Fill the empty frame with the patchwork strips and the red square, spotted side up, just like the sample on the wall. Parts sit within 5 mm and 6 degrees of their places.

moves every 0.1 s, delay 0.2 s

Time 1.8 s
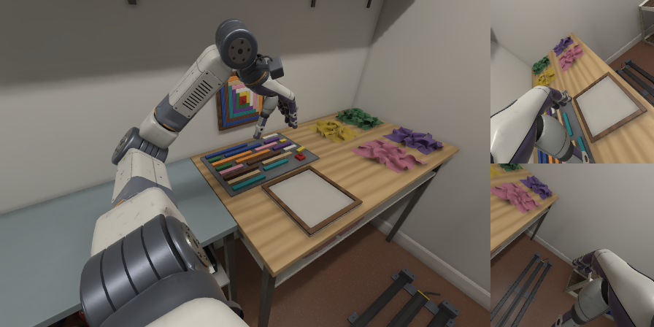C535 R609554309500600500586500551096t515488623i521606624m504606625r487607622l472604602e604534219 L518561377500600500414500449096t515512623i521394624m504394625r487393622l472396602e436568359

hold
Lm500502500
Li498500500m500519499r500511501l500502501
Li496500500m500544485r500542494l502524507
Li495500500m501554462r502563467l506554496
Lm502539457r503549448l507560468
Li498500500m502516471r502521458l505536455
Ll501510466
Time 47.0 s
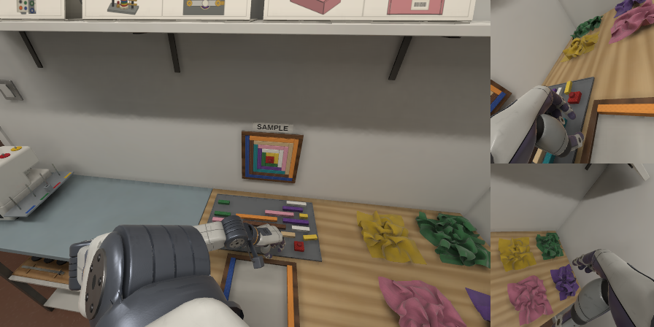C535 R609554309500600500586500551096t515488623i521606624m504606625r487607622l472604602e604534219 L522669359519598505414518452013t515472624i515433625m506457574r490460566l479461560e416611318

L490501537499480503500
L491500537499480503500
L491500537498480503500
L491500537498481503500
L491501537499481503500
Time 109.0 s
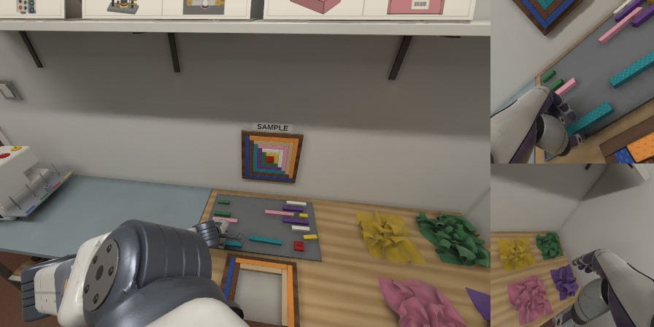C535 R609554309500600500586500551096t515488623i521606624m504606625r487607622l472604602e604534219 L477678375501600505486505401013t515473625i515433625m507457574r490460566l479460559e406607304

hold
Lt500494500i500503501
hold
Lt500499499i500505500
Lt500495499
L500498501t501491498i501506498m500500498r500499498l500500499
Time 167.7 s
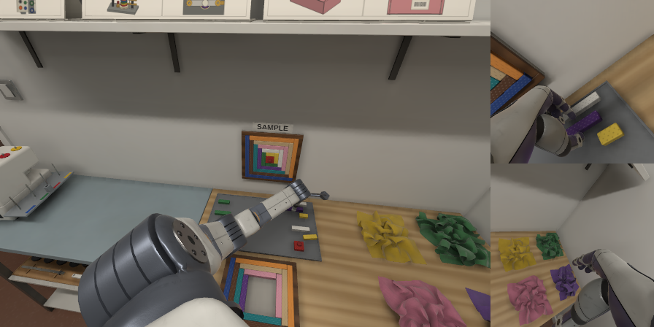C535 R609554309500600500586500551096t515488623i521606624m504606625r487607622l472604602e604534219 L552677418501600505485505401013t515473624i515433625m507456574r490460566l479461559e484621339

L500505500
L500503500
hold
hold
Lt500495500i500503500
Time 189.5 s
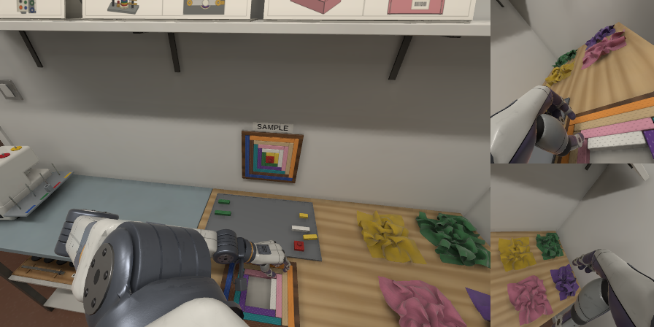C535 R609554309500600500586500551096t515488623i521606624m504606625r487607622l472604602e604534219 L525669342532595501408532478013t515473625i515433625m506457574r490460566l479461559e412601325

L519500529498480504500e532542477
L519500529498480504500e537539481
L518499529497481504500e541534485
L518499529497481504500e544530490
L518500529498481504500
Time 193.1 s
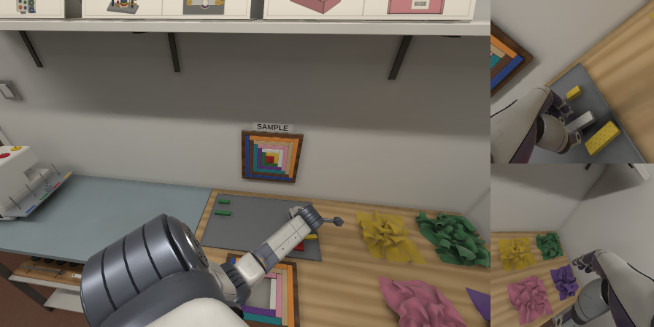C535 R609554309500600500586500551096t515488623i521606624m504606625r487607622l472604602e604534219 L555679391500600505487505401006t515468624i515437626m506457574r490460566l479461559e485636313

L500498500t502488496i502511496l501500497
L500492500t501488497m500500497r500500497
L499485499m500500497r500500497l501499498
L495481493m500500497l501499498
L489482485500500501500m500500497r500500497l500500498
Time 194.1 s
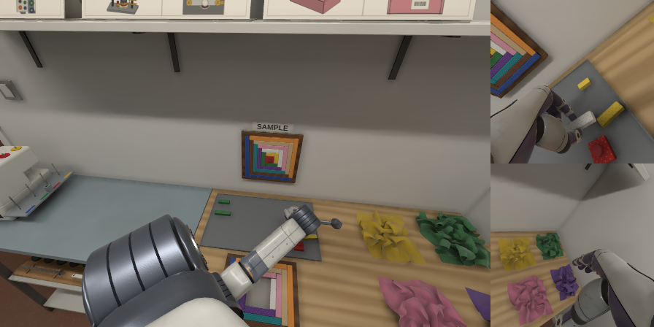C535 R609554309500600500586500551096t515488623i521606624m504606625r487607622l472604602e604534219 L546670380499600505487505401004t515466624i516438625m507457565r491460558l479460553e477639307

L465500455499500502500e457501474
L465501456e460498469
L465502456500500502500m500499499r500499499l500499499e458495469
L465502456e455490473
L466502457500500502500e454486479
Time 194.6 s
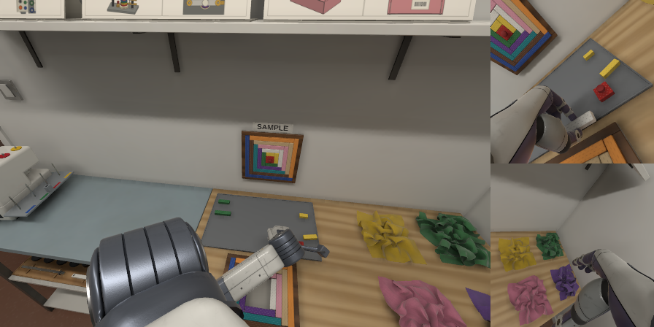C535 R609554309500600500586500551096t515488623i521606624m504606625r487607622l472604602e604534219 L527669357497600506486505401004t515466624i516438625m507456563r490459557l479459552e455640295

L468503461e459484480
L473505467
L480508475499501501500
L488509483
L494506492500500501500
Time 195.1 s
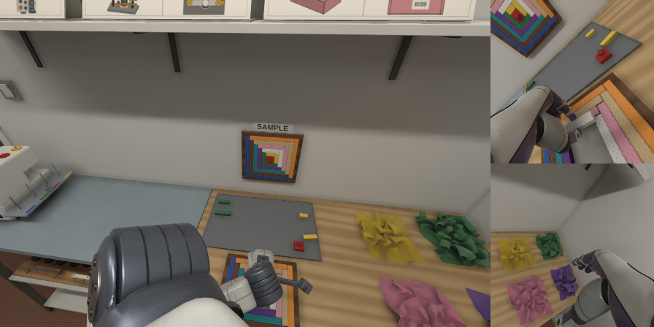C535 R609554309500600500586500551096t515488623i521606624m504606625r487607622l472604602e605534219 L511671337495600506486505401005t515466624i516438625m507455562r490458556l478458551e433633282

hold
hold
hold
hold
L500502500
L499505500499499499500
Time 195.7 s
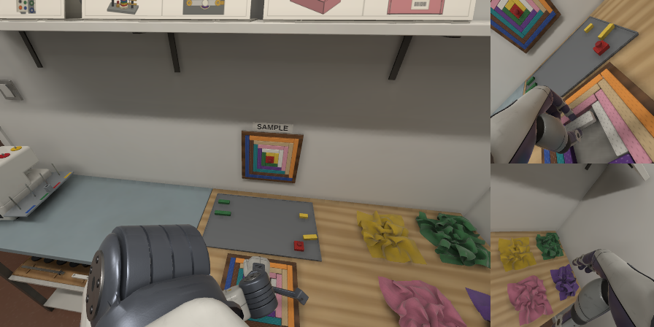C535 R609554309500600500586500551096t515488623i521606624m504606625r487607622l472604602e604534219 L509673334494600506486505401005t515466624i516438625m507455562r490458556l478458551e429631278

L499506500
L500504500
L501503500
L501503500500500499500
L500505500500500497500
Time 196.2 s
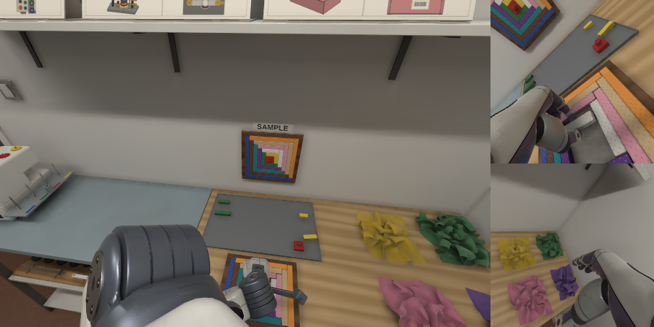C535 R609554309500600500586500551096t515488623i521606624m504606625r487607622l472604602e604534219 L509675334495600505487504401005t515466624i516438625m507455562r490458556l478458551e429631278

L499506500500500496500
L499506500499500496500
L499506500499500497500
L499504500500500498500
hold
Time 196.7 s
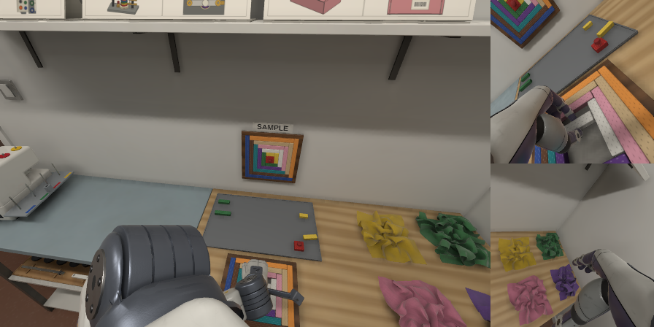C535 R609554309500600500586500551096t515488623i521606624m504606625r487607622l472604602e604534219 L509677334500600504487504401005t515466624i516438625m507455562r490458556l478458551e428630277

hold
Lt502490497i501509498r500499499
Lt501496499i501504499r500499500
Lt500501500i500499500r500501500
Lt500503500i500498500r500501500
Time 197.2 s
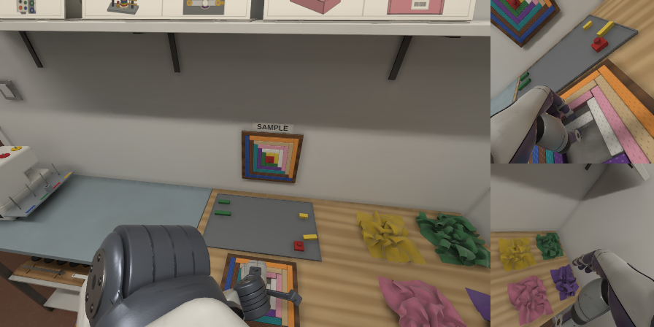C535 R609554309500600500586500551096t515488623i521606624m504606625r487607622l472604602e604534219 L508678334501600504487504401005t515466624i516438625m507455562r490457556l478458551e427629276

Lt500503500i500497500
hold
Lt500503500i500499500m500501503r500501502l500501501
Lt500503500m500501506r500501503l501502505
Lt500503500i499499500r500501507l500501504
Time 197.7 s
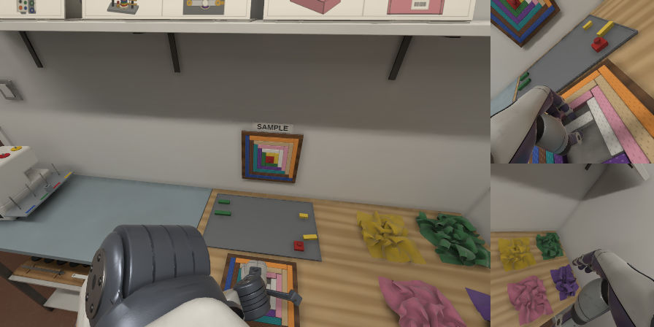C535 R609554309500600500586500551096t515488623i521606624m504606625r487607622l472604602e604534219 L508678334501600504487504401010t515470624i516434625m507455563r490458556l478458551e427629276

L500499499505500499500l501502504e495497504
L500498498512500499500m500500502r500500504l500501504e489494506
L500498497516501498500m500500502r500500502l500501504
L500497497517501498500r500500502l500500502
L500498497517501498500m500500502r500500502l501500501e496495487
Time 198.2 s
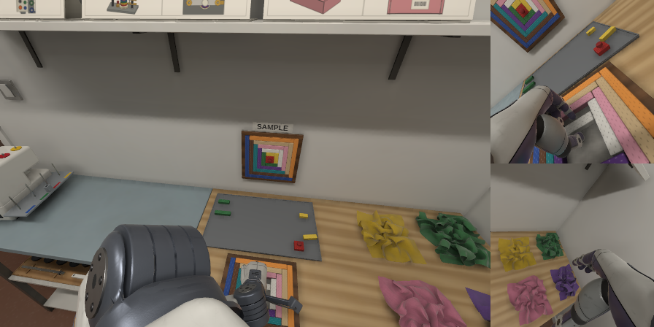C535 R609554309500600500586500551096t515488623i521606624m504606625r487607622l472604602e604534219 L508678334502599515487515402013t515473624i515433625m507456569r490460564l478461557e425628277

L500498498516501498500m500500502e495496497
L501499504511501498500m499500502
L502500513m499500502
L502500516m500500502
L502500514m500500502
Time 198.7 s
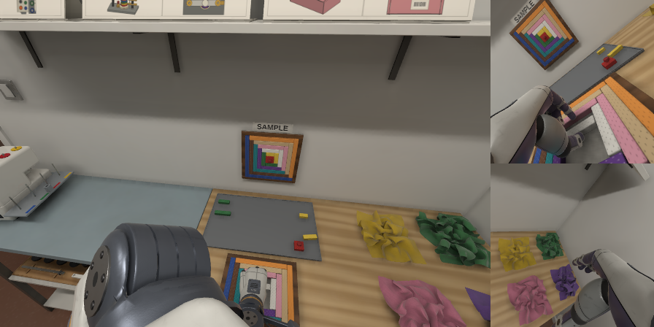C535 R609554309500600500586500551096t515488623i521606624m504606625r487607622l472604602e604534219 L509676336506592539486539409013t515473624i515433625m506456572r490460566l479461559e422626275

L501500508
Lm500500501
L500499501
hold
hold
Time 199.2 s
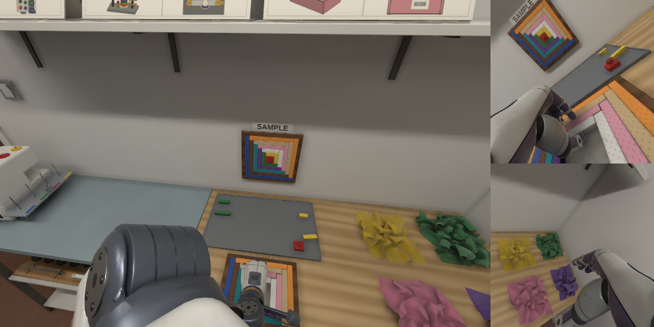C535 R609554309500600500586500551096t515488623i521606624m504606625r487607622l472604602e604534219 L509676340506592539486539409014t515474624i515433625m506456574r490460566l479461559e423627278

L500501497
L499501493t500498500
L499498493e497498499
L499493495
L500488498
L500484500t500501500
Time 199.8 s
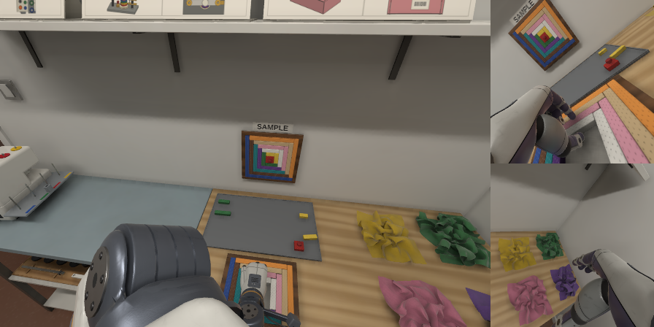C535 R609554309500600500586500551096t515488623i521606624m504606625r487607622l472604602e604534219 L509676338506592539486539409013t515473624i515433625m506456574r490460566l479461559e423626277

L497485507499500500500
L493491514498500501500
L488496524496500501500
L484497534494500501500e488491529
L480498542494500501500e485487536
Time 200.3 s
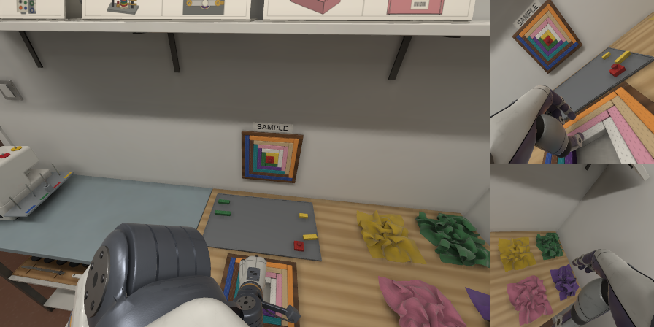C535 R609554309500600500586500551096t515488623i521606624m504606625r487607622l472604602e604534219 L508670341506592538486538409014t515473624i515433625m506456574r490460566l479461559e421625279

L477498548494500501500e485484538
L476499549494500501500e486482537
L476498550494500501500e487480537
L476499549494500501500e489478536
L476499550495500501500e491477535
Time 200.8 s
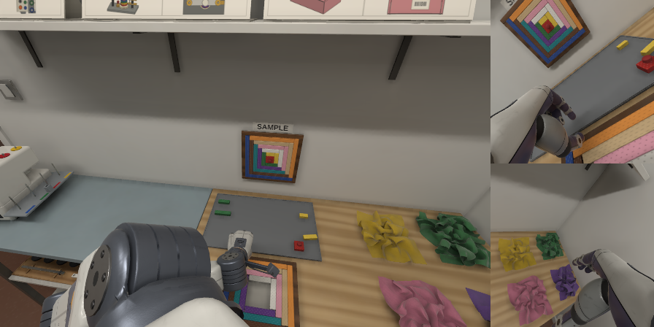C535 R609554309500600500586500551096t515488623i521606624m504606625r487607622l472604602e604534219 L498669362504596527485528405014t515473624i515433625m506456574r490460566l479461559e414618296

L476500550495500501500e493476535
L475501550494500501500e495476534
L475501550494500501500e498475533
L476502550494499501500e501475534
L478504546494499501500e504477532
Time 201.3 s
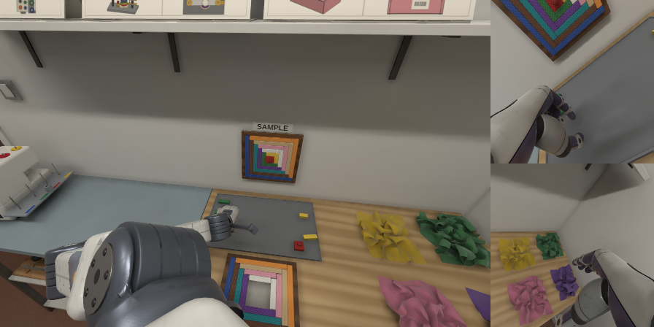C535 R609554309500600500586500551096t515488623i521606624m504606625r487607622l472604602e604534219 L485669387503599517485517403014t515473624i515433625m506456574r490460566l479461559e410606314

L480505540495500501500e506480529
L485509531496500501500
L489513522496500501500
L494510512
hold
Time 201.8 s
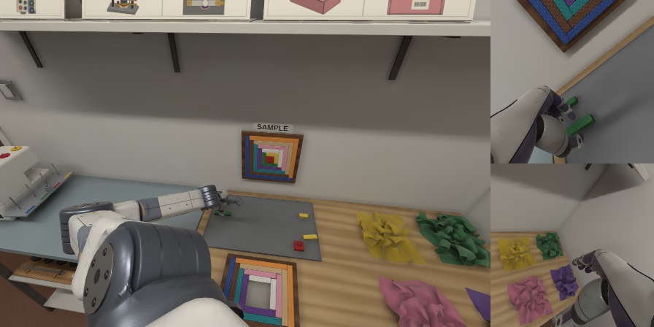C535 R609554309500600500586500551096t515488623i521606624m504606625r487607622l472604602e604534219 L475672409501600507485507401014t515473624i515433625m506456574r490460566l479461559e412595330

hold
L500500499
hold
L500502500500499500500
L500505501499497500500
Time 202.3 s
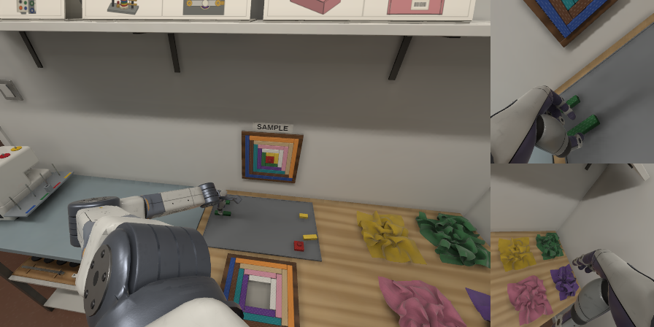C535 R609554309500600500586500551096t515488623i521606624m504606625r487607622l472604602e604534219 L473675412500600505485505401014t515473624i515433625m506456574r490460566l479461559e414595333

L500506501
L500506500
L500506500
L500506500
L500506500
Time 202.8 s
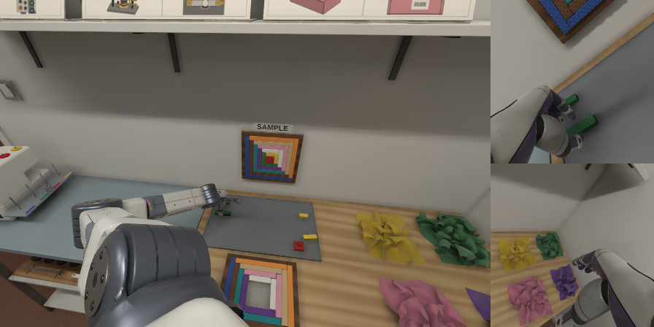C535 R609554309500600500586500551096t515488623i521606624m504606625r487607622l472604602e604534219 L473677412500600504487504401014t515473624i515433625m506456574r490460566l479461559e415597332

L500505500
hold
hold
hold
Lt500495500i500504500
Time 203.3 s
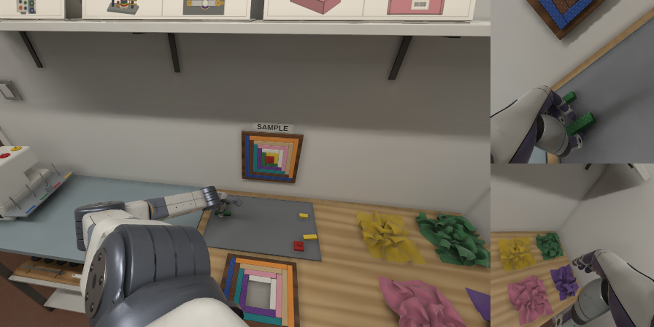C535 R609554309500600500586500551096t515488623i521606624m504606625r487607622l472604602e604534219 L473679413500600504487504401014t515473624i515433625m506456574r490460566l479461559e416598332

hold
Li500504500
Lt500499500i500501500
Lt501495499i501506499m500500499r500500499
Lt501490497i502511497m500500497r500500497l500500498
Lt501488496i502512496
Lm500500497r500500497l501500497
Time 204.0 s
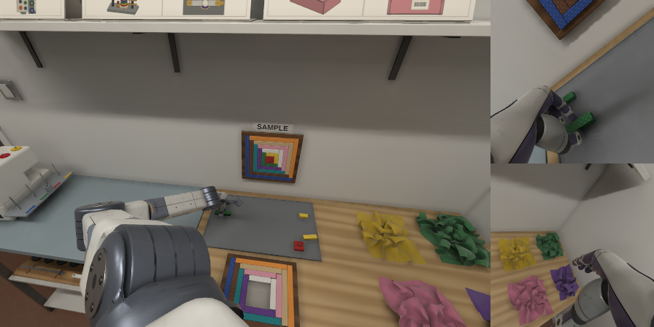C535 R609554309500600500586500551096t515488623i521606624m504606625r487607622l472604602e604534219 L473679413500600504487504401006t515468624i515438625m506456574r490460566l479461559e416598332

L500496500t501488497m500500497r500500497
L500488500m500500497l501499497
L501482497500502500500m500500497r500500497
L503481491500507499500
L506484484500512499500m500500497r500499497l500500498
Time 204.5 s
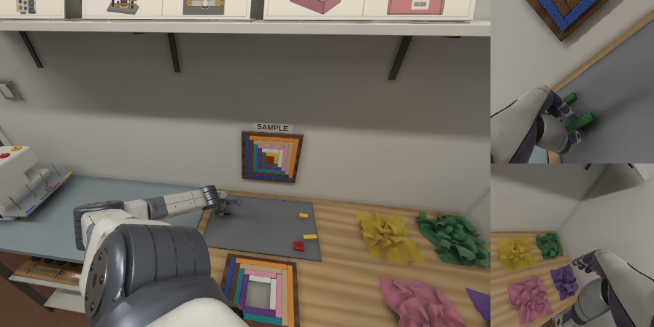C535 R609554309500600500586500551096t515488623i521606624m504606625r487607622l472604602e604534219 L473677412500600504487504401004t515467624i516439625m507456569r490460561l480461555e415597332

L509488476499516500500e486478498
L512493469499519500500m500500497r499499498l500499498e487479497
L515496464499520499500e487488491
L516498462499520499500e488499484
L515499461499519499500m500499499r500499499l499499499e490504482
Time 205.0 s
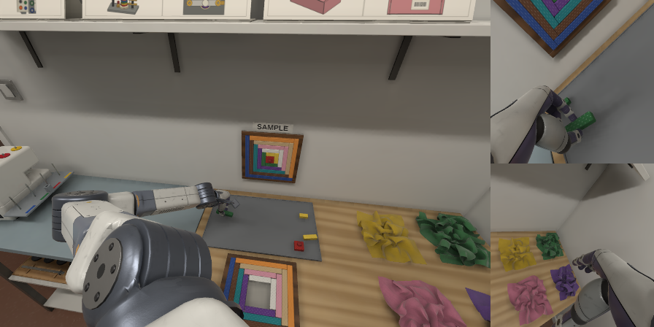C535 R609554309500600500586500551096t515488623i521606624m504606625r487607622l472604602e604534219 L477670403502600503466504406004t515467624i516439625m507456565r490459557l479460552e409588331

L515499461499519499500e491503483
L515500461499520499500e493501487
L516500461499520499500e494500489
L516500461499520499500e495500491
L516500461499519499500e496500493
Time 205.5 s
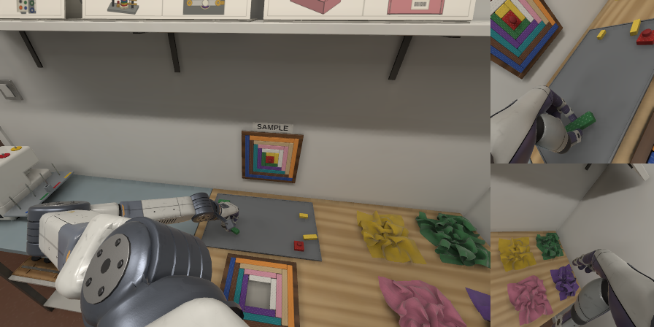C535 R609554309500600500586500551096t515488623i521606624m504606625r487607622l472604602e604534219 L485669383504600501436503424005t515467624i516439625m507455563r490458556l478458551e403588323

L515501461499519499500e497500494
L516500461499520500500e499501496
L516501461498520500500e500503497
L516500461498520499500e501505497
L515501462499519499500e502507497
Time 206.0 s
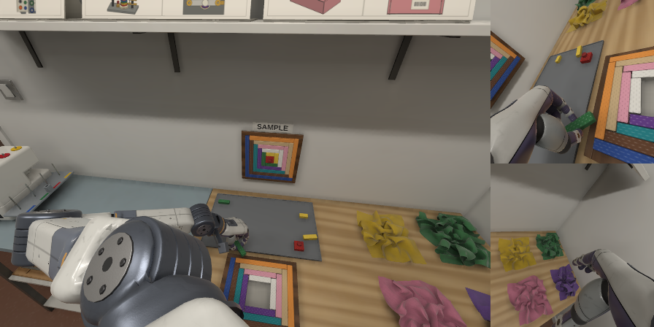C535 R609554309500600500586500551096t515488623i521606624m504606625r487607622l472604602e604534219 L493669362505600499413503451005t515467624i516439625m507455563r490458556l478458551e401589318

L516501462499519499500e503505501
L516502461499520499500
L515502463499520499500
L513503467499520500500
L512505473499518500500
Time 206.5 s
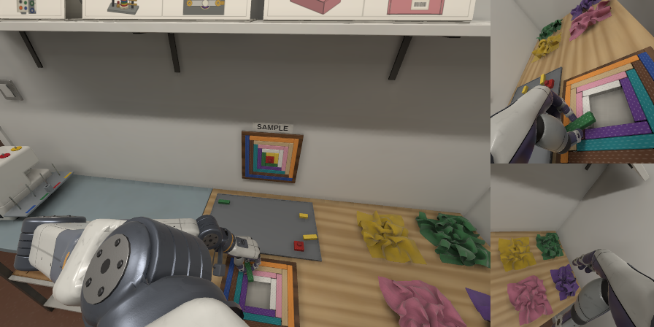C535 R609554309500600500586500551096t515488623i521606624m504606625r487607622l472604602e604534219 L501670342505600496401504484005t515467624i516439625m507455563r490458556l478458551e403592319

L509508481499515499500
L505508489499510499500
hold
L500501499
hold
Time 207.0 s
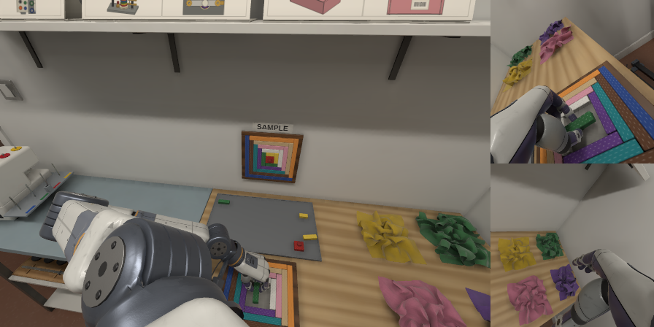C535 R609554309500600500586500551096t515488623i521606624m504606625r487607622l472604602e604534219 L506673329504600493401505512005t515467624i516439625m507455563r490458556l478458551e408588330

hold
L500501500
L500503499
L500505499500501500500
L500505500
L500503501
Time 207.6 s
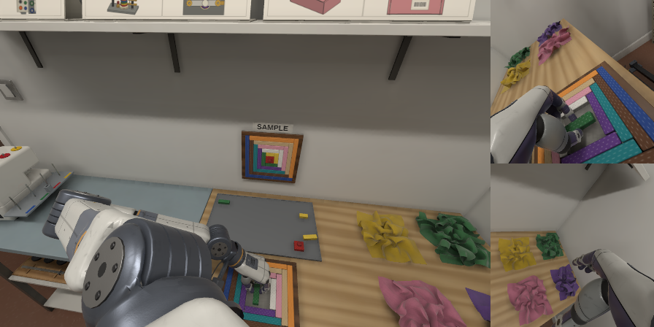C535 R609554309500600500586500551096t515488623i521606624m504606625r487607622l472604602e604534219 L506674329504600493401505513005t515467624i516439625m507455563r490458556l478458551e409589330

L500503501501500500500
L500504500502500500500
L500506499503500500500
L500506499504500500500
L500506499504500499500
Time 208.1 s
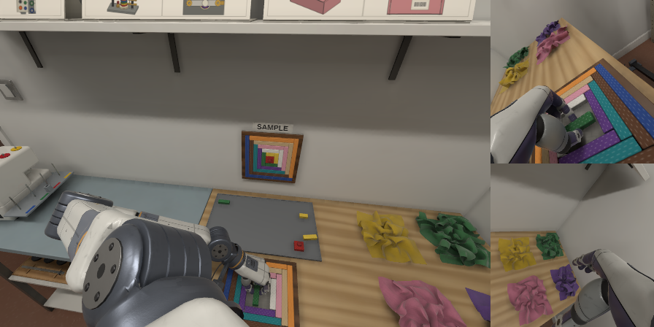C535 R609554309500600500586500551096t515488623i521606624m504606625r487607622l472604602e604534219 L506676329504600494401505514005t515467624i516439625m507455563r490458556l478458551e409590330

L499505499
L499503500501500500500
hold
hold
hold
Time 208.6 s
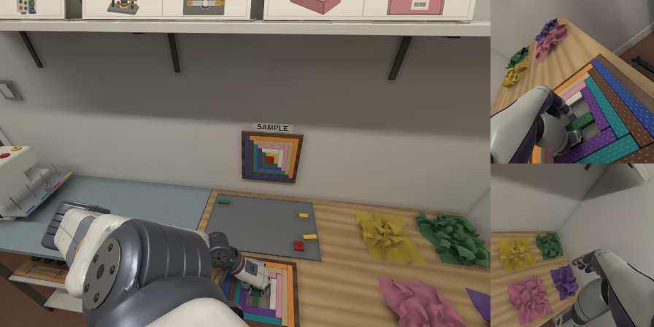C535 R609554309500600500586500551096t515488623i521606624m504606625r487607622l472604602e604534219 L506678329505600499401505514005t515467624i516439625m507455563r490458556l478458551e408593327

Lt501494498i501506498
Lt500499500i500501500
Lt500502500i500498500
Lt500504500i500496500
hold
Lt500503500m500500501r500500501l500500501
Lt500502500m500501505r500500503l501501504
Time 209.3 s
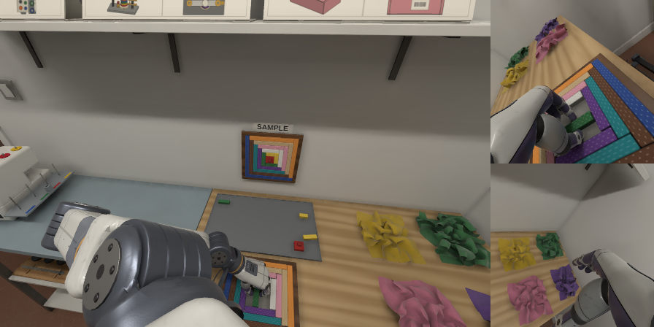C535 R609554309500600500586500551096t515488623i521606624m504606625r487607622l472604602e604534219 L506678329504600499401504514010t515470624i516436625m507455563r490458556l478458551e408593327

Lt500502500m500502507r500501504l501501503
L501499499501500503500i499499500m500501507r500502507l501502505
L502498499501500510500m500502504r500501505l500500503
L503498500502500516500m500500502r500501505l500500503
L504497500503500519500m499500502r500500502l500500502
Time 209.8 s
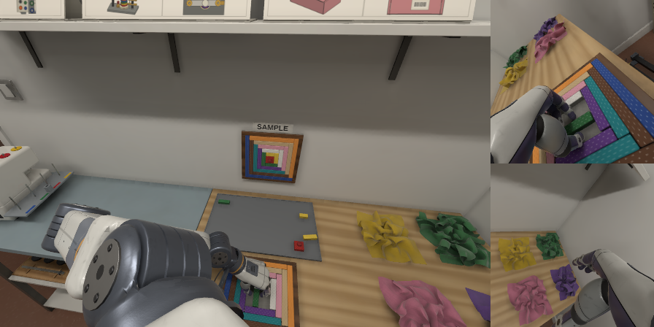C535 R609554309500600500586500551096t515488623i521606624m504606625r487607622l472604602e604534219 L506678328501600500401501514013t515473624i515434625m507457571r490460562l478460556e409594326

L504497500503500519500r500500502
L503497500503501518500m500499502
L499498501502501515500l501500501
L491499502501500509500
L486500502
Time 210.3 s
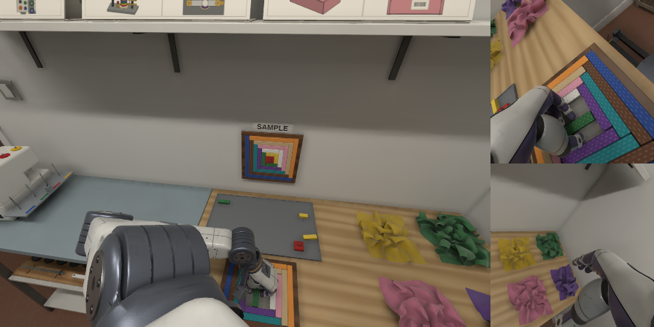C535 R609554309500600500586500551096t515488623i521606624m504606625r487607622l472604602e604534219 L506677329470595505406469514013t515473624i515433625m506457573r490460566l478460558e418603330

L485500501l500501501
L489499501
hold
hold
hold
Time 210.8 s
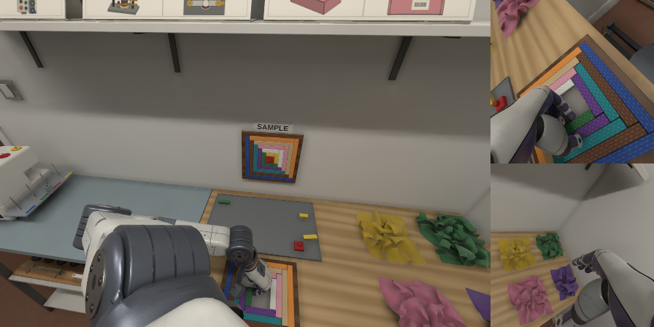C535 R609554309500600500586500551096t515488623i521606624m504606625r487607622l472604602e605534219 L500676330465594505407465514013t515473624i515433625m507457574r490460566l479461560e417600332

hold
L503501499
L507500499
L507497499
L504493500
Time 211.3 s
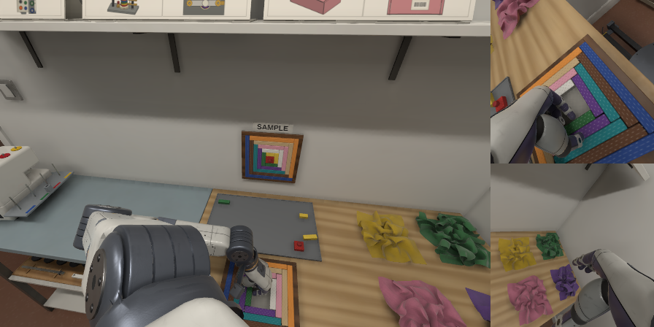C535 R609554309500600500586500551096t515488623i521606624m504606625r487607622l472604602e605534219 L501677329465594505407465514013t515473624i515433625m507457574r490460566l479461560e417600332

L501487500
L499483501
L497486507501496499500
L495492515502490498500e489495493
L492496525502485496500e486496487
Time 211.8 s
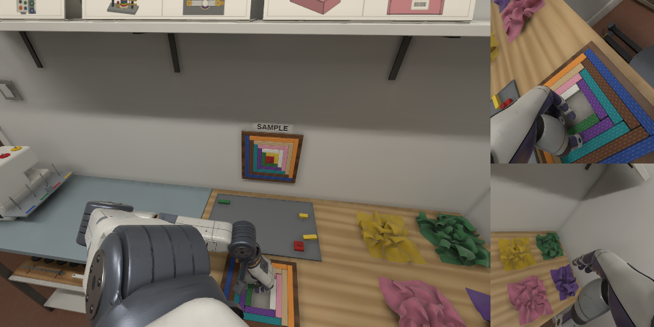C535 R609554309500600500586500551096t515488623i521606624m504606625r487607622l472604602e604534219 L502671330465594505407465513013t515473624i515433625m507457574r490460566l479461560e418599333

L489498533503482496500e485497485
L487499541503481496500e487497485
L486500545504481496500
L486500547504481496500
L485500548504481496500
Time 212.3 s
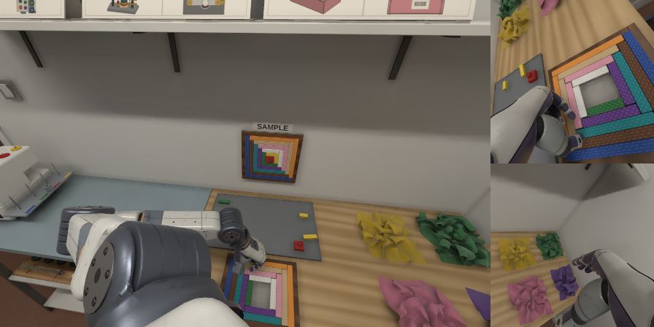C535 R609554309500600500586500551096t515488623i521606624m504606625r487607622l472604602e604534219 L498669346471596500405471485013t515473624i515433625m507457574r490460566l479461560e411597328

L485499548504481496500
L485500547504481496500
L485500548504481495500
L485500547504481495500
L485500547504481496500
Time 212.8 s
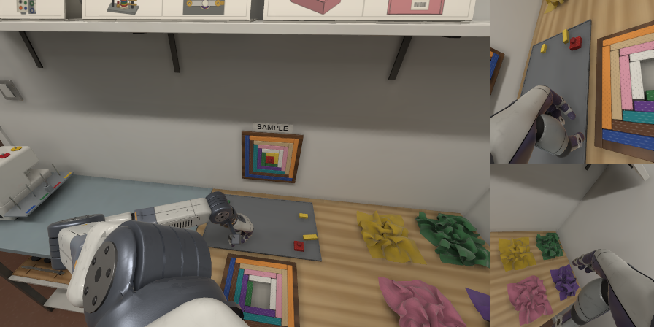C535 R609554309500600500586500551096t515488623i521606624m504606625r487607622l472604602e604534219 L491669370479598497415480452013t515473624i515433625m507457574r490460566l479461560e409599323

L486500546504481496500
L486500547504481496500
L485500547504481496500
L485500547504481496500
L486501547504481496500
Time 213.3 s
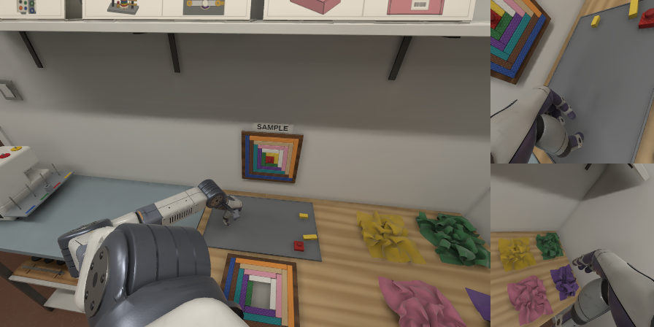C535 R609554309500600500586500551096t515488623i521606624m504606625r487607622l472604602e604534219 L483669395488599497435490425013t515473624i515433625m507457574r490460566l479461560e413604322

L486502547504481496500
L486503545504481496500
L487504542504481496500
L489506536504481496500
L492510527504484497500
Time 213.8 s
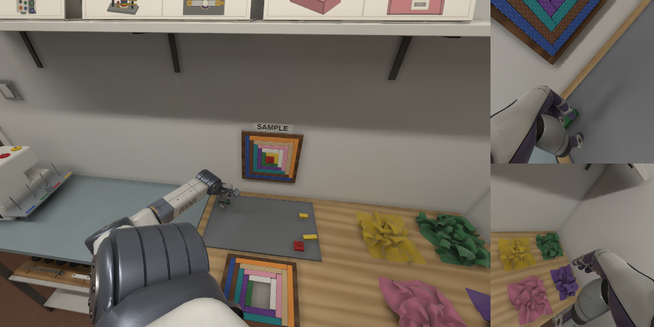C535 R609554309500600500586500551096t515488623i521606624m504606625r487607622l472604602e604534219 L476670419496600500464499407013t515473624i515433625m507457574r490460566l479461560e422610327

L494513518503487498500
L497510509502493499500
hold
hold
hold
